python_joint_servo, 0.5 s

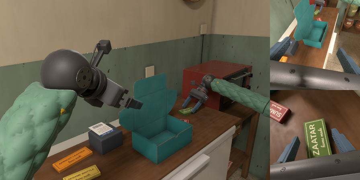R joints 25 59 -8 77 -79 87 -72, 772 -666 43, 27 65 -71, 92 -38 0, 76. L joints 60 42 -36 131 -91 69 -16, 612 36 392, 23 -83 -50, -95 -9 -29, 110. Torso joints 668. Base. Camera 230 390 594, 64 -69 -35, -74 -67 -3
right.servo_j([0.429, 1.029, -0.139, 1.335, -1.384, 1.519, -1.261])
right.gripper.move(0.076)
left.servo_j([1.052, 0.733, -0.629, 2.282, -1.587, 1.202, -0.273])
left.gripper.move(0.110)
torso.move(0.668)
base.move(0.000, 0.000, 0.000)

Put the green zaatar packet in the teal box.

right.servo_j([0.425, 1.018, -0.148, 1.334, -1.391, 1.504, -1.265])
right.gripper.move(0.053)
